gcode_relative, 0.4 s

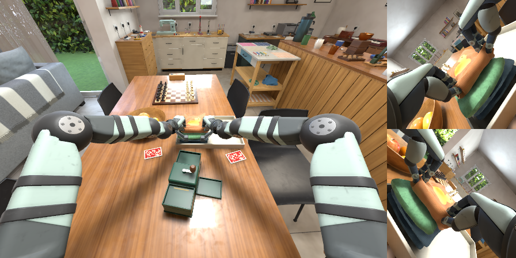R 684 -57 855, 39 17 -91, 87 27 42, 2, tips 13 27 104, 18 41 105, 4 42 107, -11 40 103. L 685 53 854, 38 -17 -91, -87 25 -42, 2, tips 14 -29 104, 18 -44 106, 3 -43 107, -11 -38 102. Base. Head 0 42. Camera 139 0 1340, 74 0 -67, 0 -100 0

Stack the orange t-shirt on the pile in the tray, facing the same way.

T1 G91 G1 X-2.5 Y-0.3 Z-1.4 A-0.4 B0.5 C-0.1 S0.0
T2 G91 G1 X-1.4 Y0.7 Z-2.2 A0.1 B0.4 C0.1 S0.2
